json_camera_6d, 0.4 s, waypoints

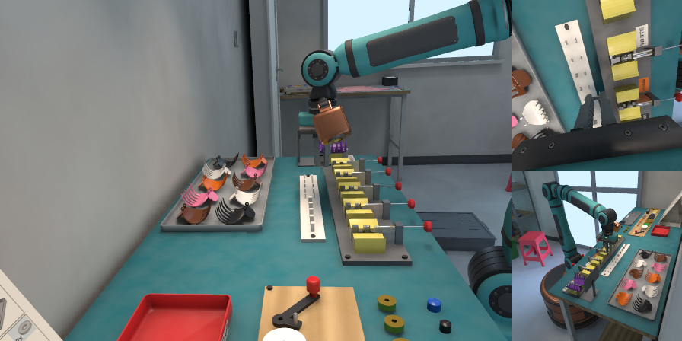R 164 -23 986, 4 96 29, 99 -1 -11, 13. Camera 365, -5 -95 -29
{"arm": {"position": [0.164, -0.023, 0.986], "rotation": [0.100, -0.288, 0.952, 0.994, -0.011, -0.107], "gripper": 0.013}}

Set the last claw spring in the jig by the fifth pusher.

{"arm": {"position": [0.223, -0.061, 1.090], "rotation": [0.100, -0.297, 0.950, 0.995, 0.003, -0.104], "gripper": 0.010}}
